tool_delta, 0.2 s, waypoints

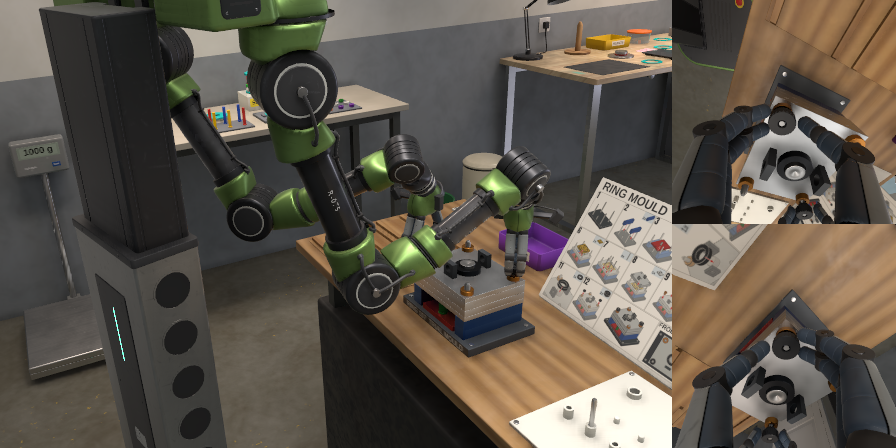R 334 640 1195, 0 100 0, -24 0 -97, 30, tips 0 -24 145, 12 23 146, -12 23 147. L 163 640 1283, 0 100 0, 70 0 72, 30, tips 0 24 146, 12 -23 146, -12 -23 146. Base. Camera 1611, -2 41 91, 100 5 0

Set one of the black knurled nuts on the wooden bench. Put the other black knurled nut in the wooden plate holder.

R498499499500500500499t500500500i500500500m500500500 L501500500500500500500i500501500m500500500 B500500500
